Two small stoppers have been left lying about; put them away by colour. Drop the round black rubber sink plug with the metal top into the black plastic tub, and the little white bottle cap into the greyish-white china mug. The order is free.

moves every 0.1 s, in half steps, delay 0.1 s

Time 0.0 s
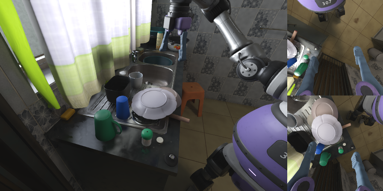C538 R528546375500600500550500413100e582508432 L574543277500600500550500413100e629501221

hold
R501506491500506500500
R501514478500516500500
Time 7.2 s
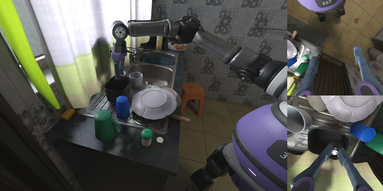C538 R469587409494600502472500404016e551532420 L574543277500600500550500413100e630501221

R486516516
R496510506
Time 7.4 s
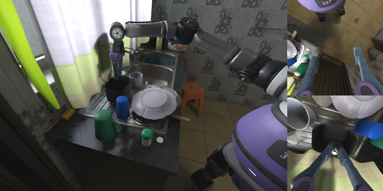C538 R466589412493600502472500404016e550532419 L574543277500600500550500413100e629501221

hold
R500500500
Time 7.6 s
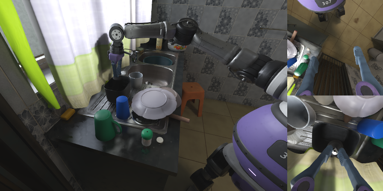C538 R466590413493600502472500404016e550533419 L574543277500600500550500413100e629501221

hold
R499502498
R500512500
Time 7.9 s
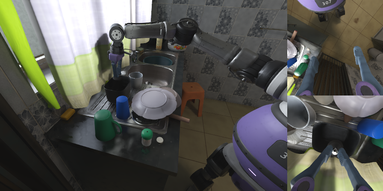C538 R466590413493600502472500404016e550533419 L574543277500600500550500413100e629501221

R500528500
R500552500
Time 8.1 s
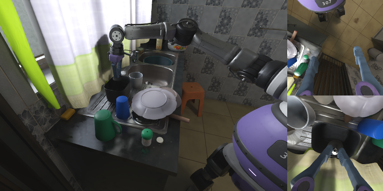C538 R466593413493600502472500404016e549534419 L574543277500600500550500413100e629501221

R500572500
R500582500
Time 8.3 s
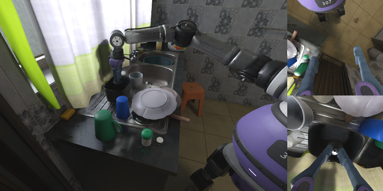C538 R466601413493600502472500404016e549536420 L574543277500600500550500413100e629501221

R500580500
R500566500e491514493
